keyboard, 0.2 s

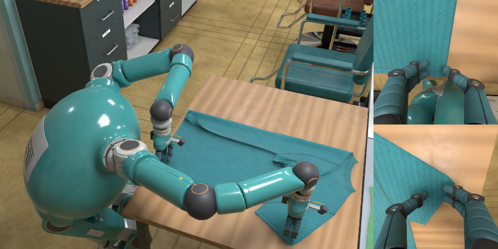R 332 1059 777, 1 100 -1, -35 0 -94, 28, tips 0 -23 145, 12 22 147, -12 22 147. L -79 1059 1058, 0 100 0, -34 0 -94, 26, tips 0 22 146, 12 -21 147, -12 -21 147. Base. Camera 1211, 0 64 77, 100 -1 0

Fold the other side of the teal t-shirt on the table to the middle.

R> a1 f10 w1 L> a1 f9 w2
